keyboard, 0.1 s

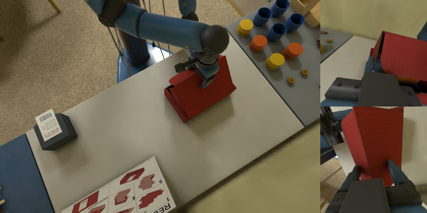R 124 639 294, -1 100 2, 53 3 -85, 80. L 224 696 367, 53 18 -83, -84 -3 -55, 6. Base. Camera 804, -3 96 26, 100 3 0

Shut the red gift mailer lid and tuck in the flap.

R> x1 L> z20
